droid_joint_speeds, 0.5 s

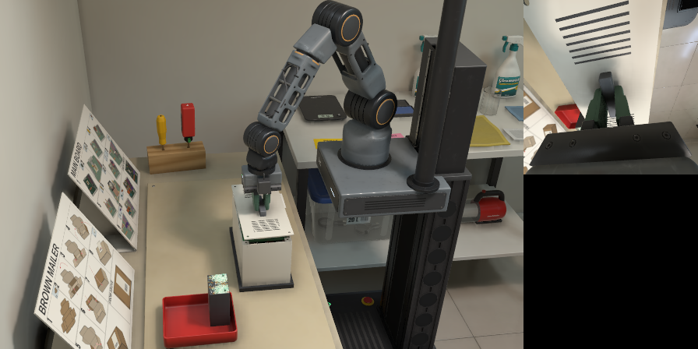R joints -32 25 117 1 38 -60, 397 215 993, 0 1 -100, -100 -3 0, 15. Torso joints 592. Base. Camera 595 1575 1920, -12 -84 -52, -99 13 2

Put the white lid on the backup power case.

[-0.01, 0.04, 0.01, -0.03, -0.07, 0.08, 1.00, 0.000, 0.000, 0.000, 0.000]
